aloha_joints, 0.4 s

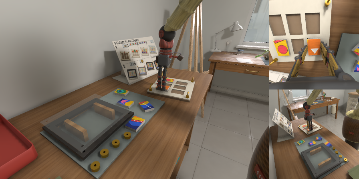R joints 40 32 28 77 0 42 -29, 525 -413 885, -1 1 -100, 20 98 1, 49. Torso joints 249. Base. Camera 490 336 1218, 24 -86 -44, -97 -26 -1
[0.699, 0.559, 0.494, 1.353, 0.005, 0.741, -0.502, 0.37, 0.249, 0.000, 0.000, 0.000]

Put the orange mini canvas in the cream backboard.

[0.700, 0.568, 0.498, 1.350, 0.005, 0.728, -0.503, 0.34, 0.249, 0.000, 0.000, 0.000]
